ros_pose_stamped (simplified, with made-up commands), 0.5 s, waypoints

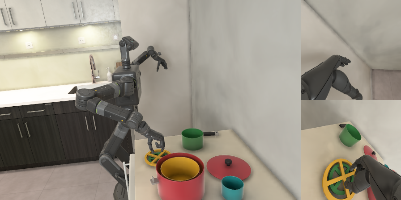R 192 -563 58, 2 -9 -100, 98 22 0, 21, tips 15 22 124, 15 72 126, 6 43 74, -10 40 66, -22 39 60. L 244 549 272, 1 0 -100, -76 -65 0, 96, tips 15 12 123, 21 -106 124, 4 -106 125, -13 -107 122, -28 -104 102. Base. Camera 250 -1626 721, -6 94 -33, 100 4 -9
right_pose: {position: {x: 0.1925, y: -0.5628, z: 0.0581}, orientation: {x: 0.623, y: 0.781, z: -0.029, w: 0.034}}
right_gripper: {position: 0.0210}
right_thumb: {thumb_x: 0.0149, thumb_y: 0.0216, thumb_z: 0.1244}
right_index: {index_x: 0.0152, index_y: 0.0717, index_z: 0.1256}
right_middle: {middle_x: 0.0061, middle_y: 0.0434, middle_z: 0.0739}
right_ring: {ring_x: -0.0098, ring_y: 0.0402, ring_z: 0.0659}
right_little: {little_x: -0.0216, little_y: 0.0392, little_z: 0.0597}
left_pose: {position: {x: 0.2442, y: 0.5488, z: 0.2716}, orientation: {x: 0.908, y: -0.418, z: 0.003, w: 0.000}}
left_gripper: {position: 0.0960}
left_thumb: {thumb_x: 0.0150, thumb_y: 0.0120, thumb_z: 0.1231}
left_index: {index_x: 0.0211, index_y: -0.1056, index_z: 0.1242}
left_middle: {middle_x: 0.0040, middle_y: -0.1062, middle_z: 0.1253}
left_ring: {ring_x: -0.0126, ring_y: -0.1069, ring_z: 0.1215}
left_little: {little_x: -0.0281, little_y: -0.1044, little_z: 0.1022}
base: {forward: 0.0000, left: 0.0000, turn_left: 0.000}

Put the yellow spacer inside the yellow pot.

right_pose: {position: {x: 0.1914, y: -0.5635, z: 0.0238}, orientation: {x: 0.623, y: 0.781, z: -0.031, w: 0.035}}
right_gripper: {position: 0.0213}
right_thumb: {thumb_x: 0.0147, thumb_y: 0.0213, thumb_z: 0.1246}
right_index: {index_x: 0.0148, index_y: 0.0717, index_z: 0.1256}
right_middle: {middle_x: 0.0060, middle_y: 0.0439, middle_z: 0.0742}
right_ring: {ring_x: -0.0099, ring_y: 0.0401, ring_z: 0.0650}
right_little: {little_x: -0.0214, little_y: 0.0391, little_z: 0.0595}
left_pose: {position: {x: 0.2441, y: 0.5480, z: 0.2719}, orientation: {x: 0.906, y: -0.422, z: 0.004, w: 0.000}}
base: {forward: 0.0006, left: 0.0001, turn_left: 0.000}
